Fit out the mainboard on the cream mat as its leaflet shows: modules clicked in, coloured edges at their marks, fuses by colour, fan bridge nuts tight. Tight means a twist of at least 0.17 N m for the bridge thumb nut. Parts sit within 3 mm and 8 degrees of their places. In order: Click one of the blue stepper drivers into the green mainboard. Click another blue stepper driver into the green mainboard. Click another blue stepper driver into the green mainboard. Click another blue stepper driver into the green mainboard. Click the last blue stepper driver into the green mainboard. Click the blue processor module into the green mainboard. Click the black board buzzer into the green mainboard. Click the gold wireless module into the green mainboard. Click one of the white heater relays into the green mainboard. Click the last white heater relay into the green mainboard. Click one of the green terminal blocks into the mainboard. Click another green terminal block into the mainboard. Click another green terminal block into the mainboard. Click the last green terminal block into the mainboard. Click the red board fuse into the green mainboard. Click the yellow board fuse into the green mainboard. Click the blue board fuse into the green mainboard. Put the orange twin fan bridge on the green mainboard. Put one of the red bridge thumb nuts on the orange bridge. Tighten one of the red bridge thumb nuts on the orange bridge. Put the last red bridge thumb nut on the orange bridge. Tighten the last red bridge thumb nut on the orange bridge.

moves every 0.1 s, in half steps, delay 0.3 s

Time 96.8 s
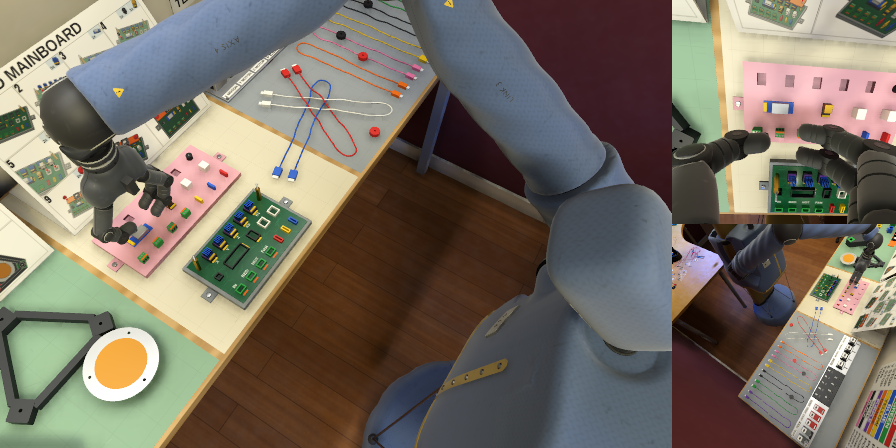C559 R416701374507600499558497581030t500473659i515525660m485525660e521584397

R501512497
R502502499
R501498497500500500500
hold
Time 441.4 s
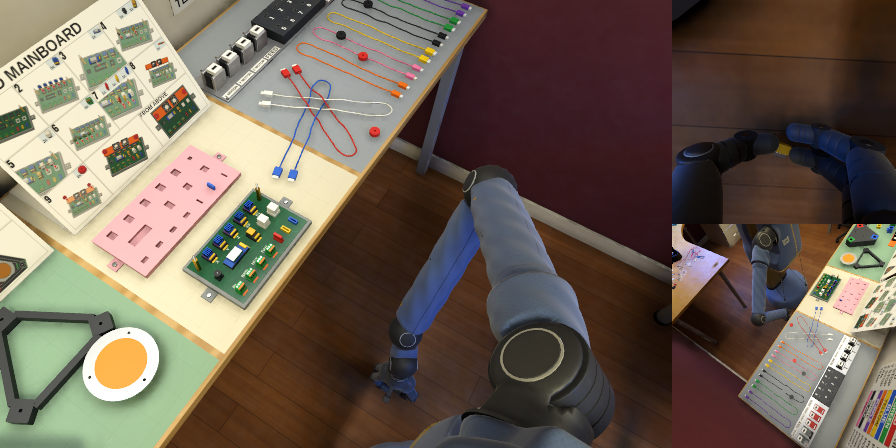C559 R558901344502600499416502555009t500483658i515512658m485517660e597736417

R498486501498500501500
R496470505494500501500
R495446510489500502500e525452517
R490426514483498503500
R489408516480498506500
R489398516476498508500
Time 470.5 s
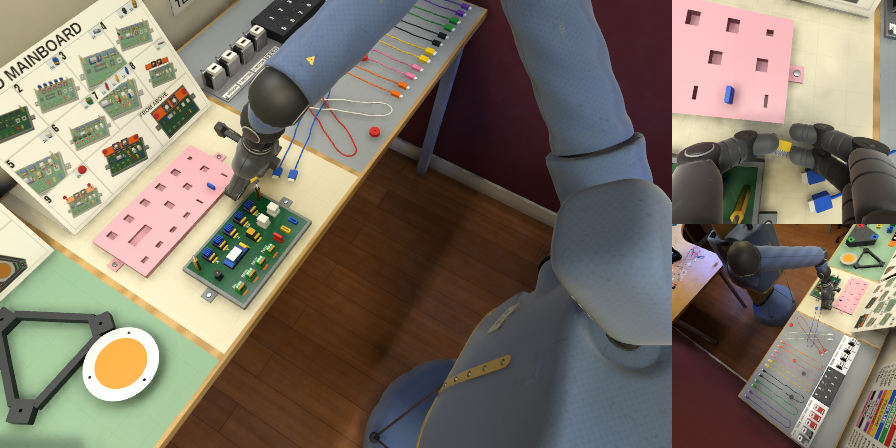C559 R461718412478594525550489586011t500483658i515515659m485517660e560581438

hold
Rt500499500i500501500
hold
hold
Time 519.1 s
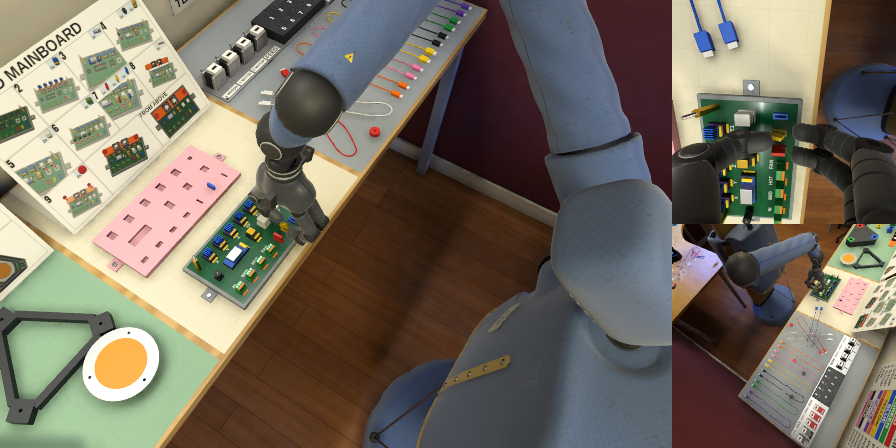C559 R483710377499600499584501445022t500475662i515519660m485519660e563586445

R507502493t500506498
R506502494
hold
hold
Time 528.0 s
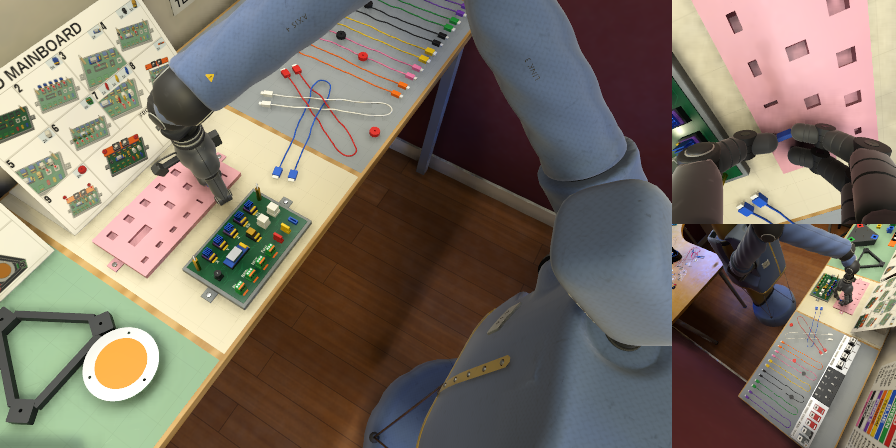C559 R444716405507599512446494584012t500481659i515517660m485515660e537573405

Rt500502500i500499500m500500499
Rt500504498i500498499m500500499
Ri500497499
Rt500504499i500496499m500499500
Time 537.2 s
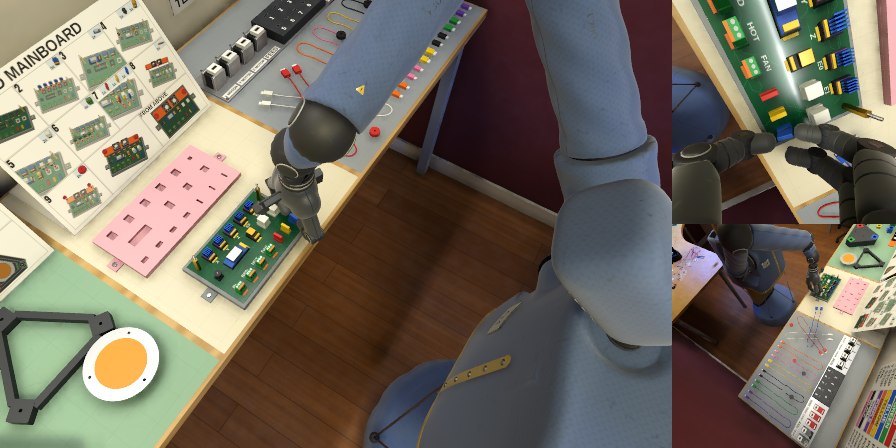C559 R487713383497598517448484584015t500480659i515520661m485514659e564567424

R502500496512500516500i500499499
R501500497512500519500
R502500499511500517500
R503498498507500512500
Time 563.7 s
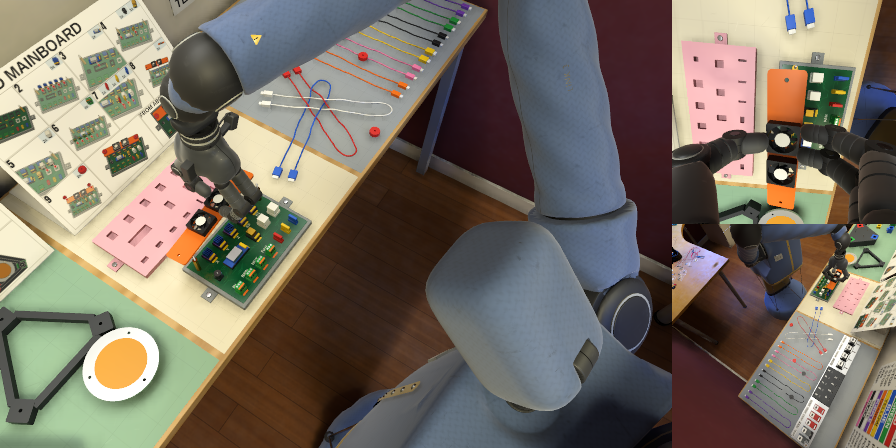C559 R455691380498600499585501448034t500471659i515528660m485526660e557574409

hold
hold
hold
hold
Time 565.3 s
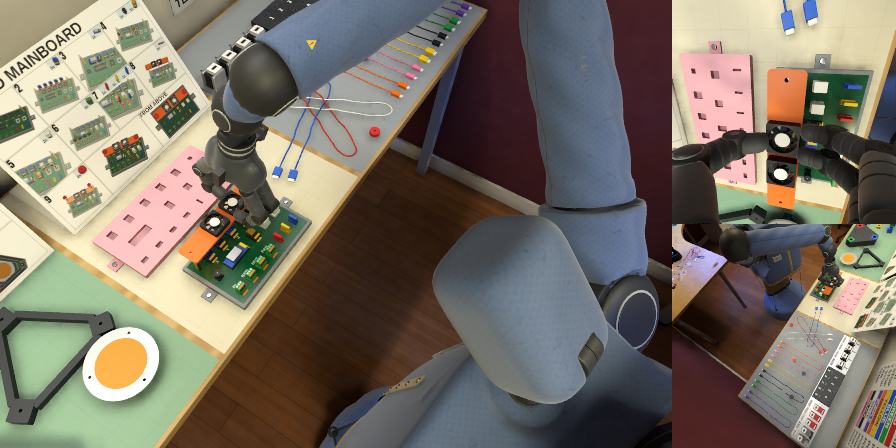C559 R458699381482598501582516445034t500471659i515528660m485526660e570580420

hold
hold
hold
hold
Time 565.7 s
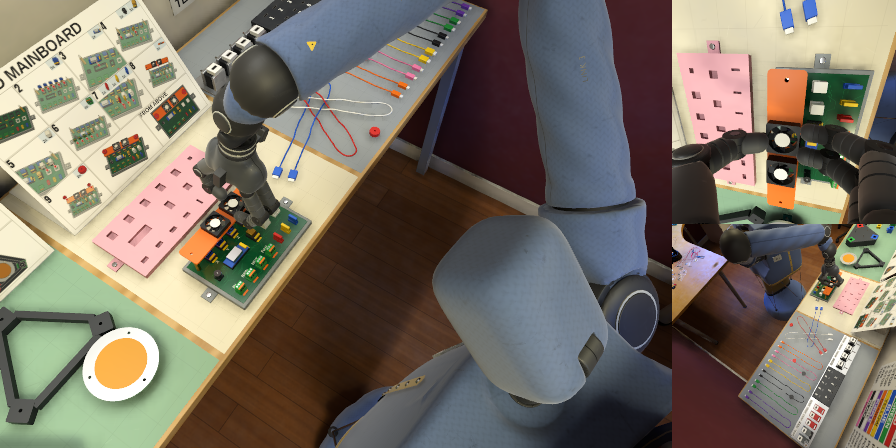C559 R458699381482598501582515445034t500471659i515528660m485526660e570581421

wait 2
R500500500
R500502500
R500502500
R501502497
R501504497
R501506497
R499508498
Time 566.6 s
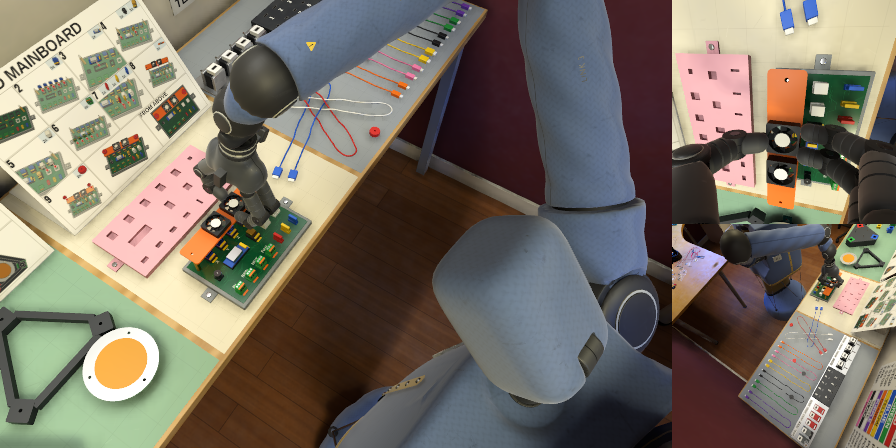C559 R458700381482598501582515445034t500471659i515528660m485526660e570581421

R498510497
R498510497
R499508498e496502500
R501506497
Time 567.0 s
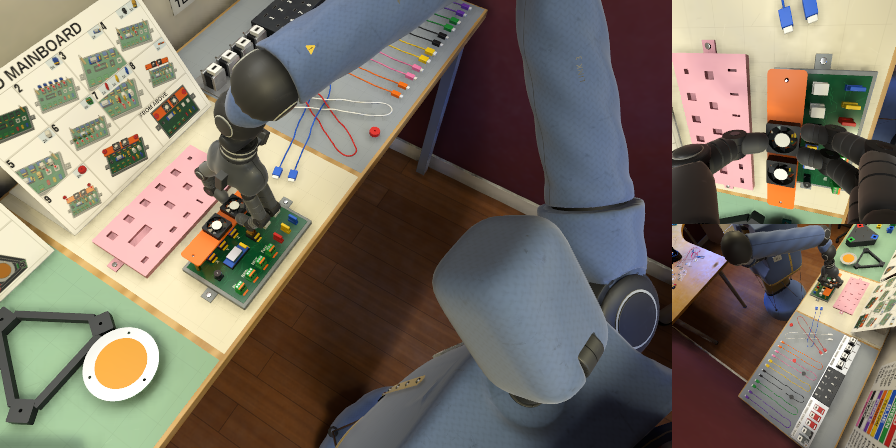C559 R458702381482598501582515445034t500471659i515528660m485526660e570582422

R501504497
hold
hold
hold
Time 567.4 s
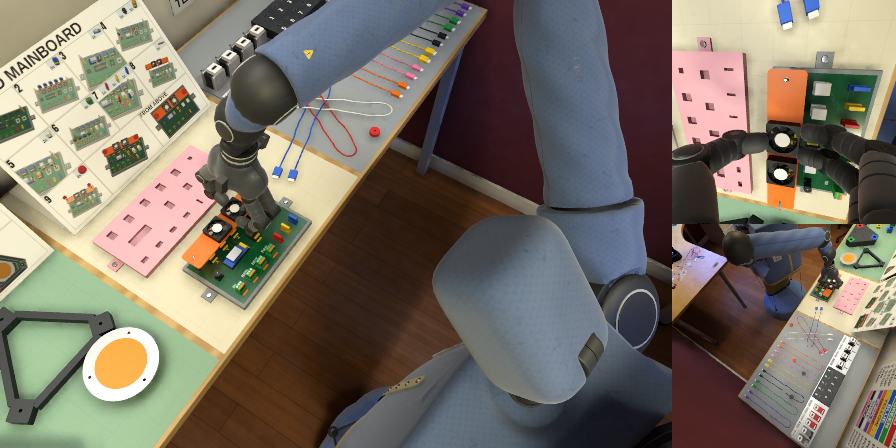C559 R458704381482598501582515445034t500471659i515528660m485526660e569582422

Rt500506497i500495499m500497499
Rt500502499i500498500m500499500
Rt500499500i500501500m500501500
Rt500498500i500502500m500502500
Rt500496500i500504500m500503500
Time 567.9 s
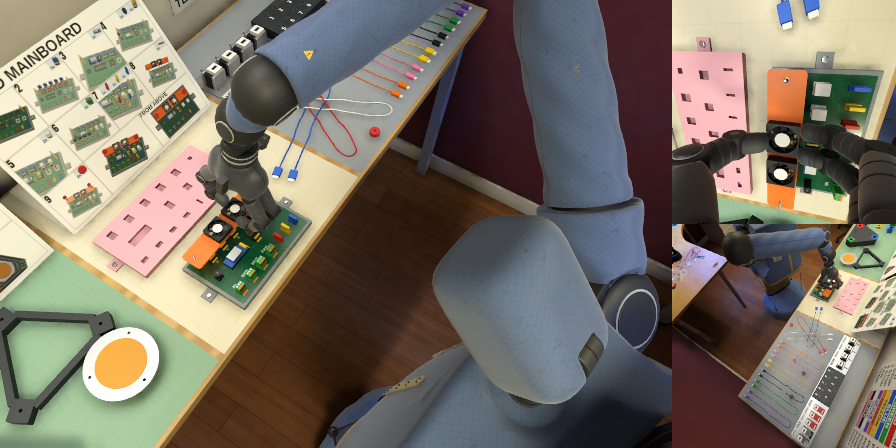C559 R458704381482598501582515445034t500471659i515528660m485526660e569583422

Rt500495500i500505500m500505500
Rt500494501i500506501m500507501
Rt500496501
Rm500503500
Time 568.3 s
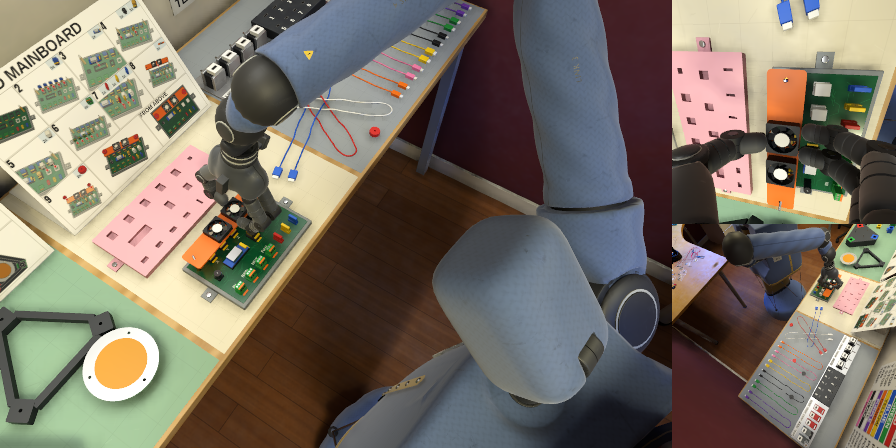C559 R458705381482598501582515445039t500468659i515530660m485529660e569583422

R499488498i500501500
R501474497502498499500
R506454501502496499500t500501500
R514442510499492498500
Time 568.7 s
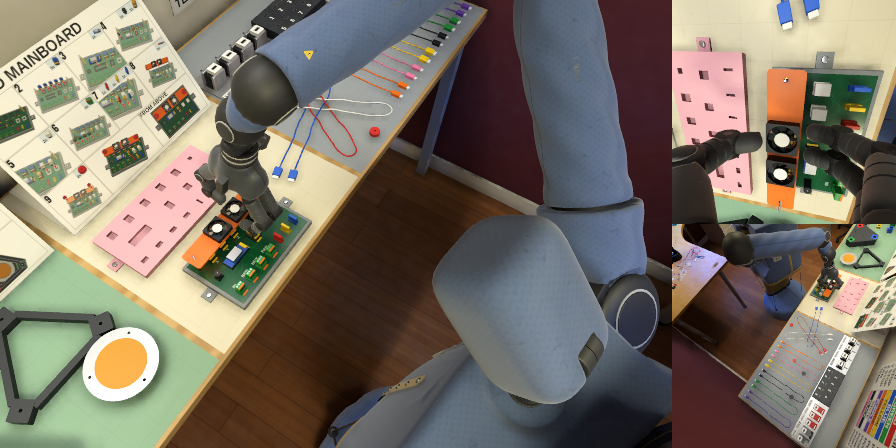C559 R458704381482598501582515445049t500463660i515535661m485535661e569583422

R535442530501480497500t500503499i500498499m500498499e563480499
R557448549500468496500t500503499i500497499m500497499e582482503
R571460562501460494500t500501500i500499500m500499500e590490508
R576472568501456494500t500503499i500497499m500498499e588496509
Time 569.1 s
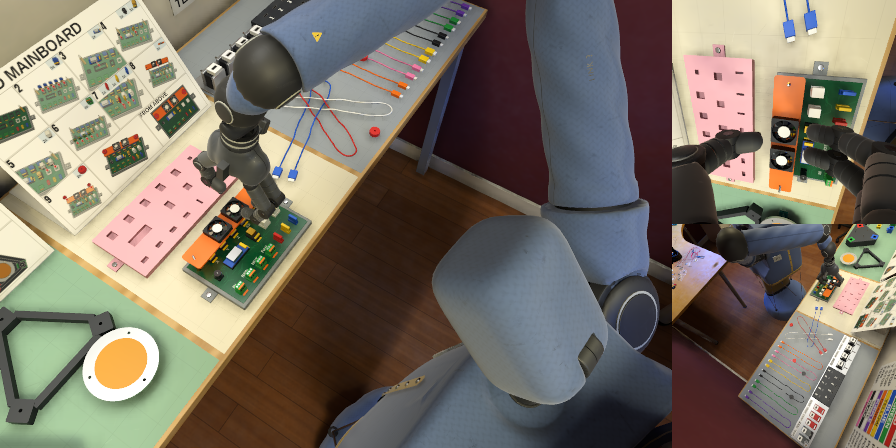C559 R460695383483599500585515449049t500464660i515535661m485535661e573579420

R577482570502454492500t500503500i500495500m500495500e584498506
R579486571502454492500t500506500i500495500e577498502
R579492571503454493500t500505500i500495500m500495500e573498499
R579496571503454493500t500504500i500495500m500495500e567498498
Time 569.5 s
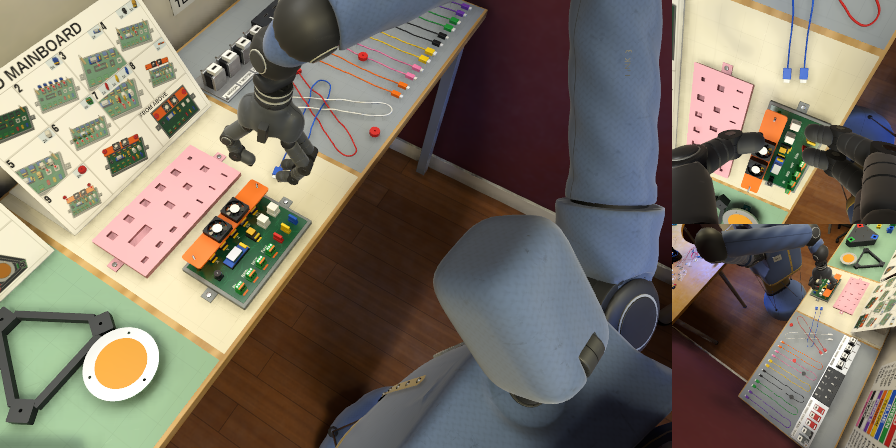C559 R476687397486599496597513477043t500467659i515532660m485532660e592576421

R579502571505454492500t500503500i500495500m500495500e560500498
R579508571506454494500i500497500e556502496
R579514571506454494500t500499500i500499500m500499500e556518510
R581518570506454494500t500501498i500497499m500498499e554534523
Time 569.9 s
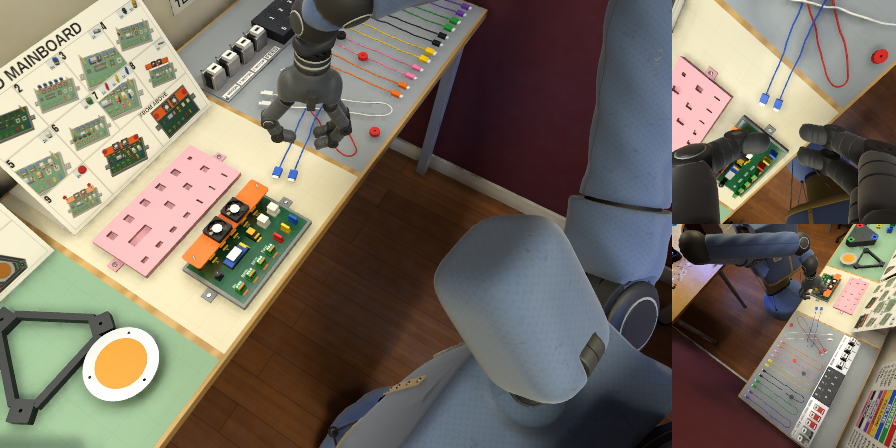C559 R493686412492599494599509511031t500472659i515526660m485526660e609576421

R578526569506454494500t500500499i500499500m500499500
R575532567508456495500t500503499i500497499m500497499
R569542561507458496500t500501501i500501501m500501501
R565554556507462496500e539526513
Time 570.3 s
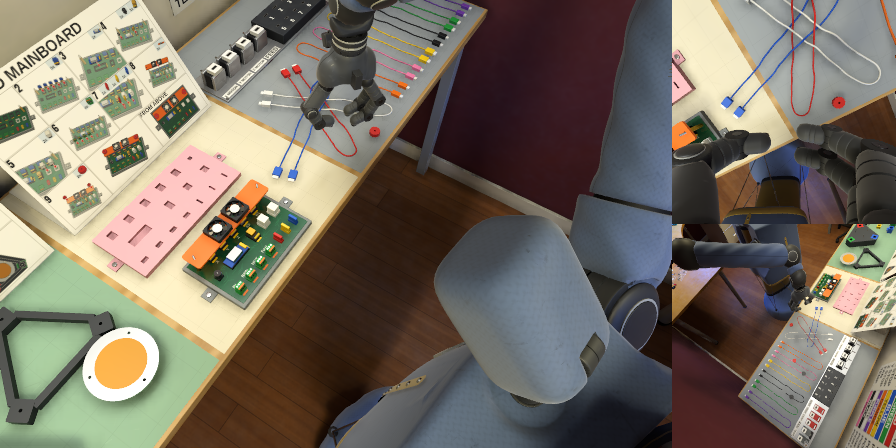C559 R511690428496600494590506544027t500474658i515523660m485523659e622580423

R551564544505472497500e529538524
R532564529506480499500i500501500e523558540
R516552514e512554538
R505534504
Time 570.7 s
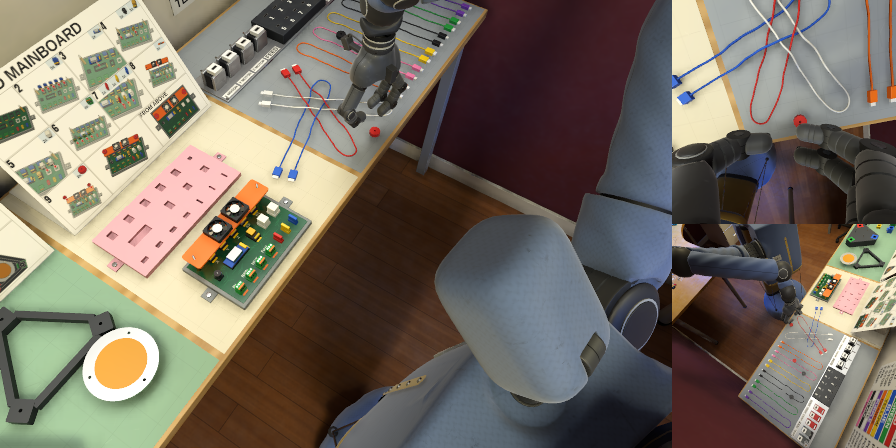C559 R526701441499600498573502568026t500475658i515523660m485523660e632585425

R501512497502500499500
hold
hold
R499498498
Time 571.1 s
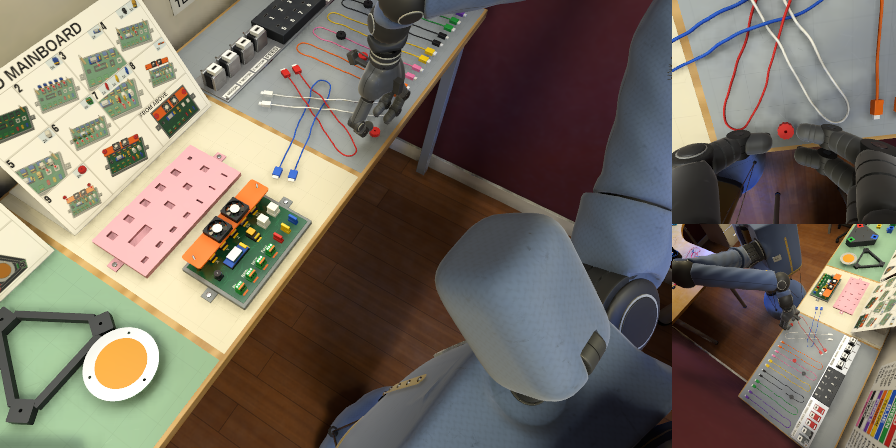C559 R529711444500600499569501573026t500475658i515524660m485524660e635594431

Rt500501500i500499500m500499500
R497506499
R498512501499500498500
R500518500
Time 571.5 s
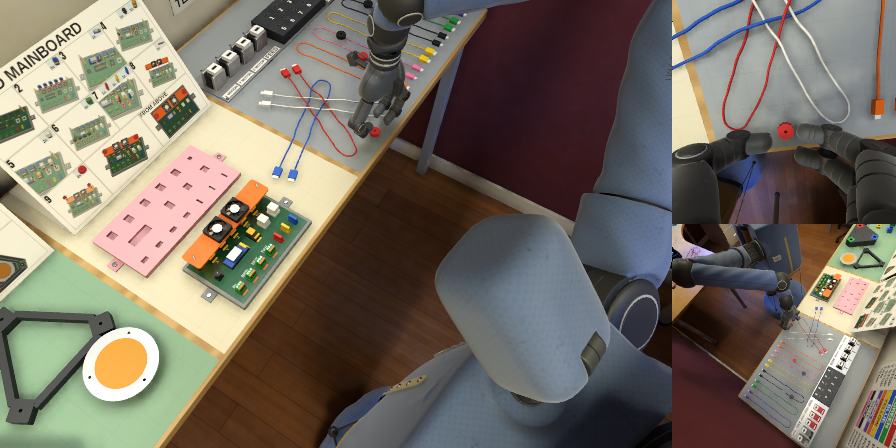C559 R529711444500600499569500573026t500475658i515524660m485524660e634594431

R499518498
R499516498
R499510498
R501506497
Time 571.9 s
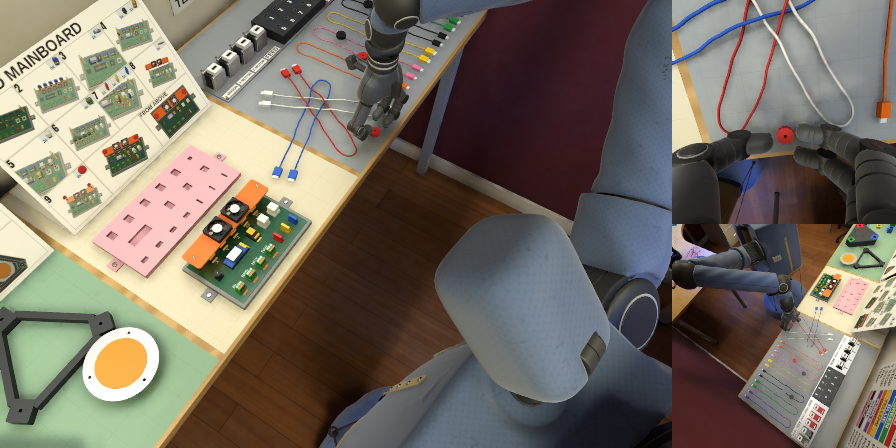C559 R529714444501600499569500573024t500476658i515523660m485523660e633595433

hold
hold
Rt500504500i500496500m500496500
Ri500495500m500495500
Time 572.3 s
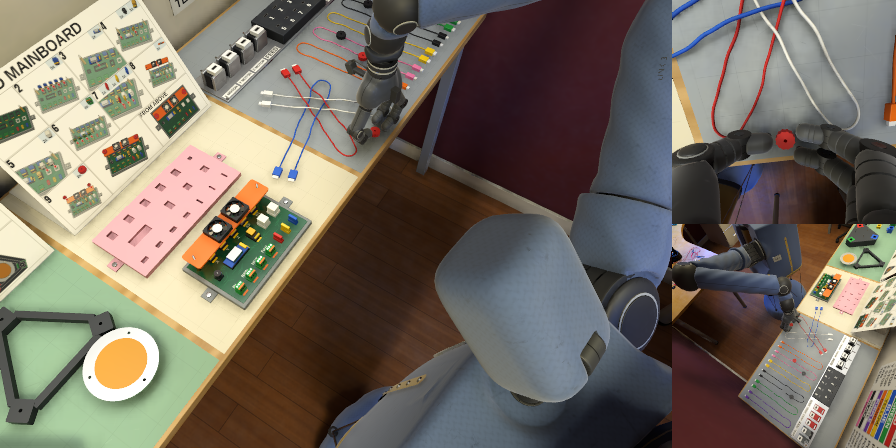C559 R529717444501600499569500573024t500476658i515523660m485523660e633597434

Rt500504500i500495500m500495500
Rt500503500i500495500m500495500
Rt500503500i500495500m500495500
Rt500499500i500495500m500498500
Ri500498500m500500499
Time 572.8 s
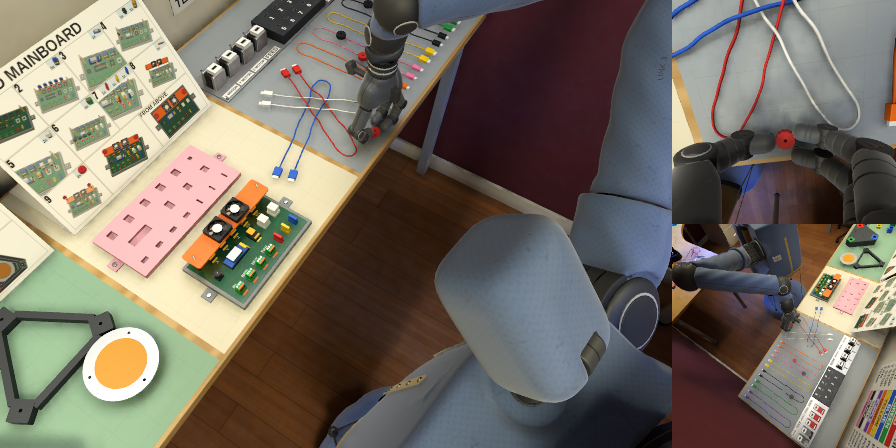C559 R529717444501600499569500573016t500480658i515518660m485518660e633597434

Rt500502498i500499498m500498498
R499498498t500505498i500498498m500496498
Rt500504498
Rt500504498
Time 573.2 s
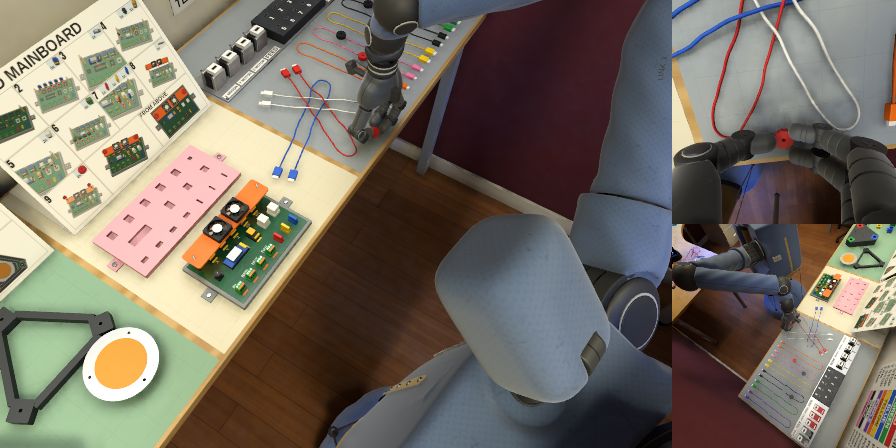C559 R529717444501600499569500573013t500479659i515514661m485516660e633597434

hold
R499496498t500505498
R498486497
R497472495m500495498
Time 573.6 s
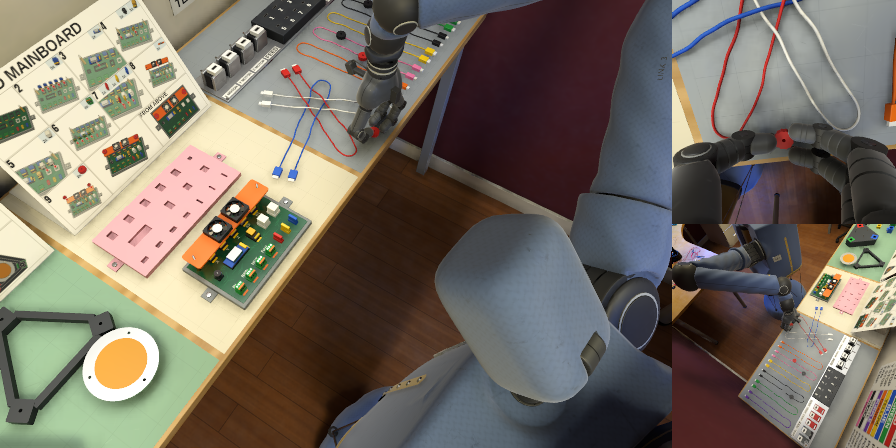C559 R529717444501600499569500573013t500480659i515514660m485516660e633597434

R492448486500496500500i500497499e501476483
R481432477500490500500e492464476
R463426459500482500500e475458475
R446430444500474500500e459456476
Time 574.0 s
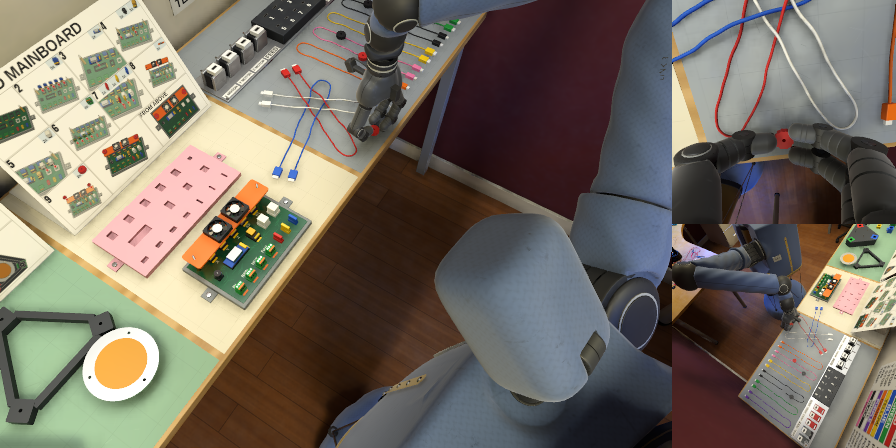C559 R529715444501600499569500573013t500480659i515514660m485516660e633596433

R437438433500468500500e446458477
R431450427500466500500t500505496e440460479
R429460424500466500500t500506496m500494497
R428466422500464500500
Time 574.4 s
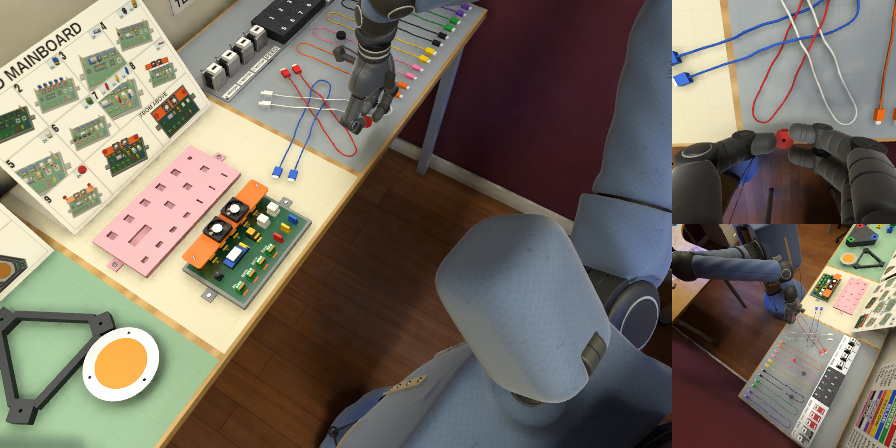C559 R521700437500600499559501581013t500480659i515514660m485516660e628587427

R425472422498462501500i500496498
R424478420498462501500t500506497e429476481
R424482420498464501500e427476477
R424484420498464501500e424478477
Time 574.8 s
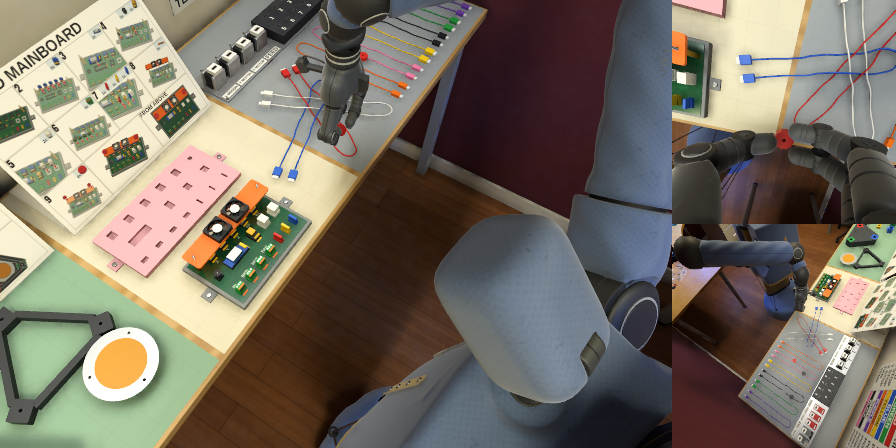C559 R506691421501600500537500593013t500480659i515514660m485516660e614578422

R424488420498462501500e423484479
R424490420498462501500e422486478
R424494420498462501500e422490473
R424496420499462503500e421490472
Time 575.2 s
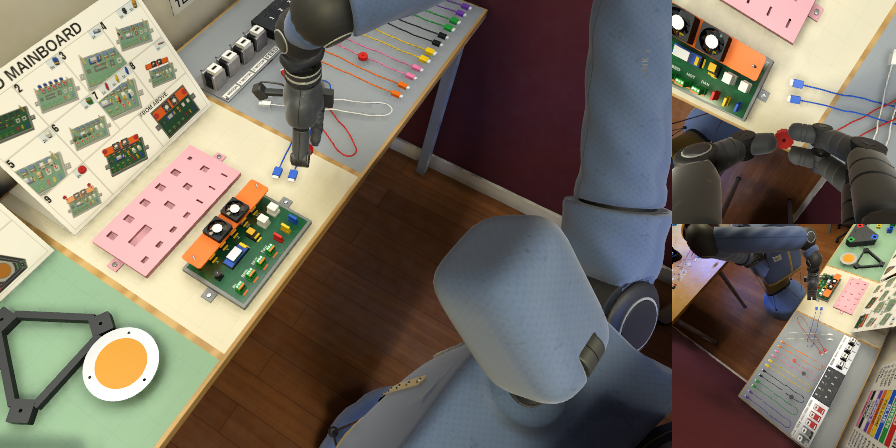C559 R490687405501600500510500600013t500480659i515514660m485516660e597572417

R423500418499462503500e420494470
R423502418499462503500
R424508420498462501500
R424510420498462501500
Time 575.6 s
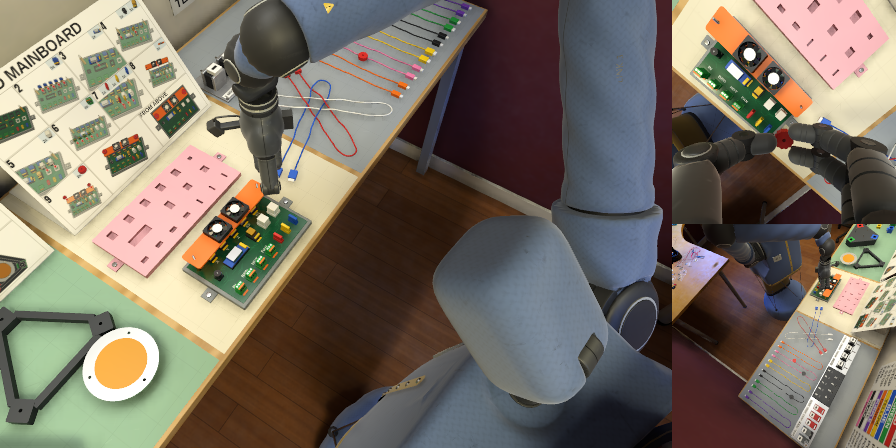C559 R474687388501600499481501598013t500480659i515514660m485516660e579568410

R425516422501464502500
R428524422501464502500
R439534432498468501500e425512467
R452538450498476501500e440516479
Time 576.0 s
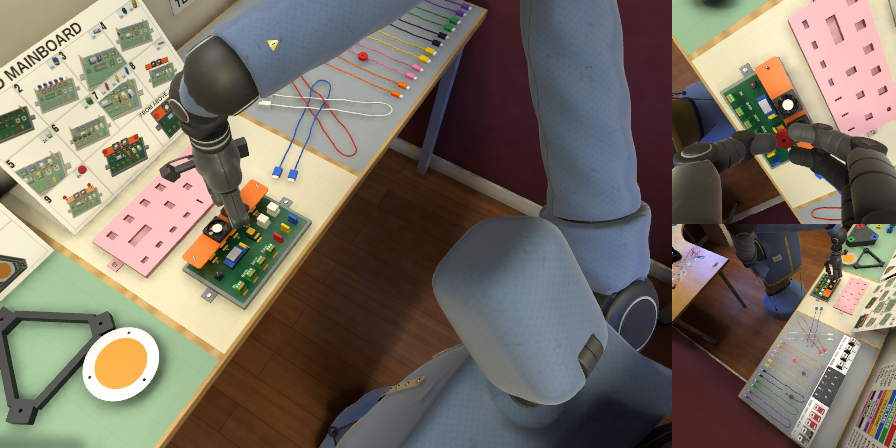C559 R457688371500600499455501589013t500480659i515514660m485516660e561567402

R473534472499486503500
R488526489
R498514497
hold
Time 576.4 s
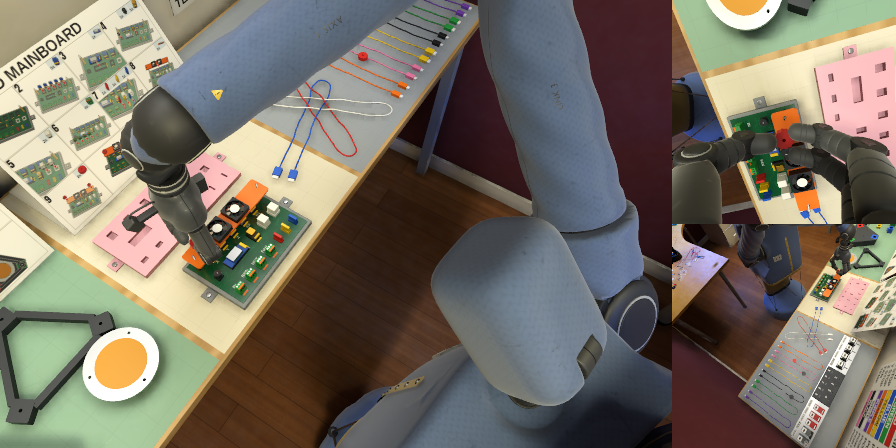C559 R444695358501600499435501576013t500480659i515514660m485516660e544569393

hold
hold
R499500498499500498500
R496500498501500497500
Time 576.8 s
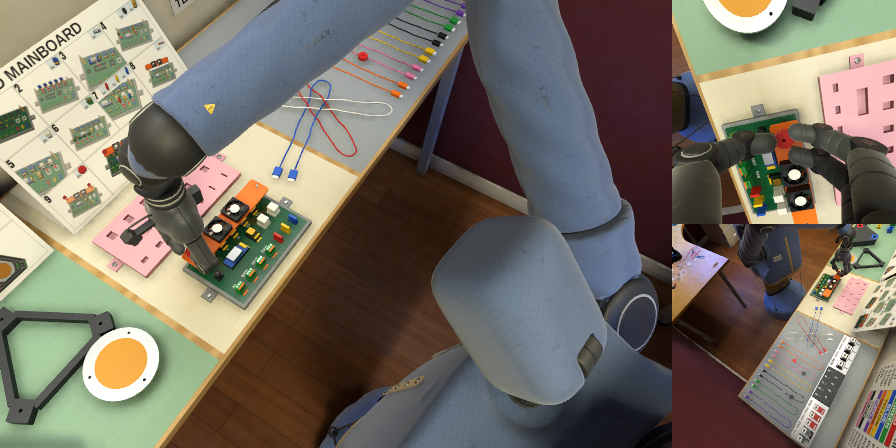C559 R442699356500600499434500575013t500480659i515514660m485516660e541571394

R496502498501500497500
R498504497
R501506497i500497499m500493496
R501508497
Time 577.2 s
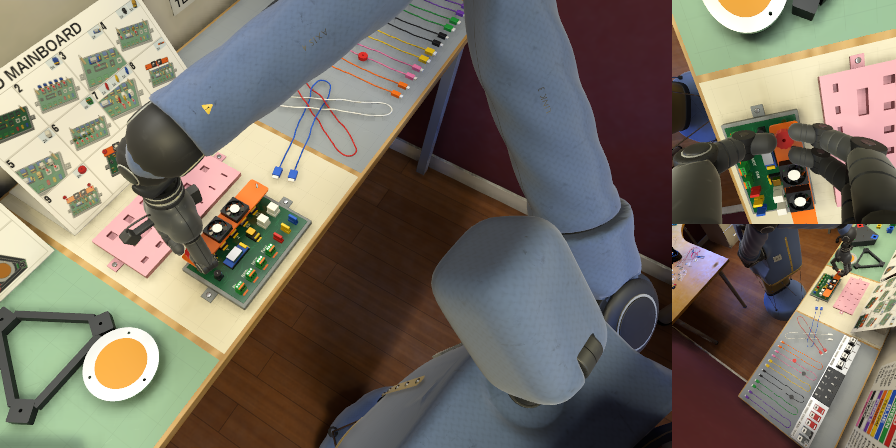C559 R442699356501600499434501575013t500480659i515514660m485516660e541571394

R501508497
R499506498
R499504498
R499502498500504500500
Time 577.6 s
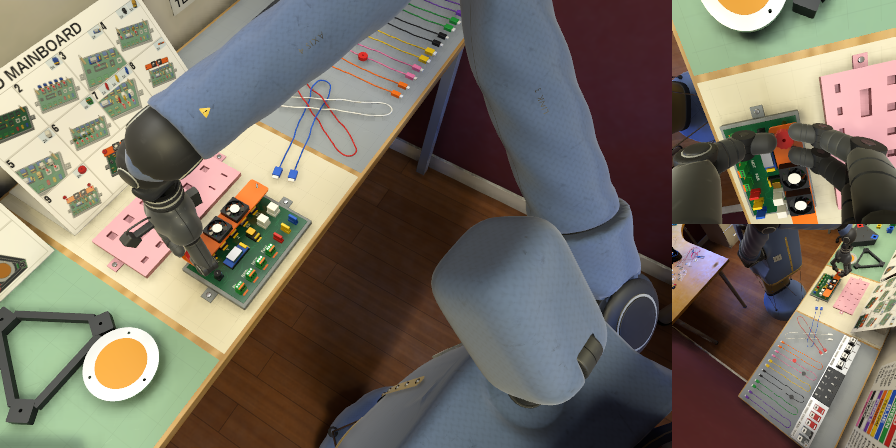C559 R442701356501600499434502575013t500480659i515514660m485516660e540572394

R499500498500524500500
R500500500500546500500
R500500500500572500500
R500500500503592501500
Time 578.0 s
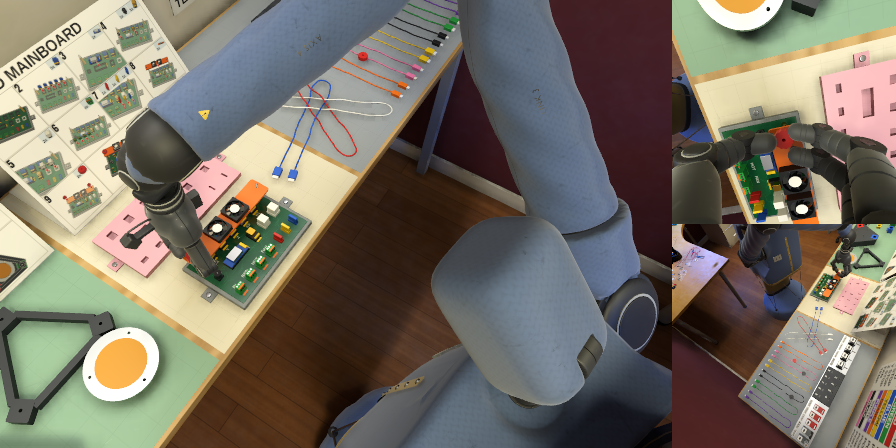C559 R442702356501600499436502577013t500480659i515514660m485516660e539572394

R501498497503600501500
R499498498502602499500
R499498498500602500500e491530527
R499498498500602500500
